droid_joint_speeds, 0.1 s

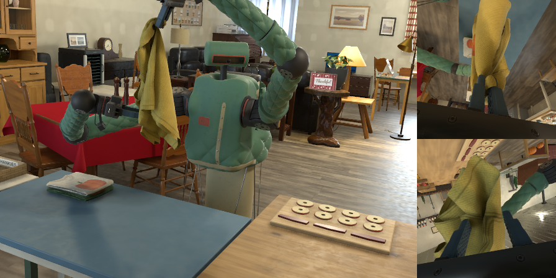R joints 73 34 -52 94 146 -77 -58, 737 -22 408, -49 85 -18, -86 -50 0, 54. L joints 125 27 -79 70 128 -104 -31, 761 67 732, 0 -42 -91, 100 -1 0, 7. Torso joints 593. Base. Camera 2071 892 746, -87 -41 -25, -44 90 6

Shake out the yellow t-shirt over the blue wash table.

[0.00, 0.00, 0.00, 0.00, 0.00, 0.00, 0.00, 0.51, 0.00, 0.00, 0.00, 0.00, 0.00, 0.00, 0.00, 0.94, 0.000, 0.000, 0.000, 0.00]
